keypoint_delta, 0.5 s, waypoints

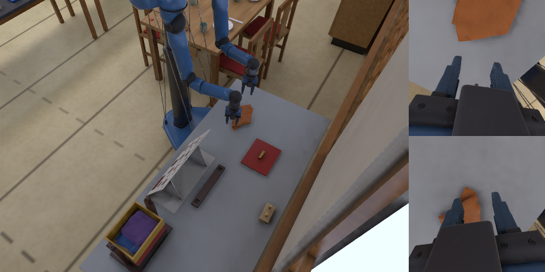R 168 1437 1122, -1 100 0, -99 -1 15, 48. L 280 1427 1365, -8 99 -11, -99 -7 7, 50. Base. Camera 1531, 0 82 58, 100 0 0

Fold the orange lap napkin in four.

R501502501505500502495500497 L497503496500501502500500501 B500500500
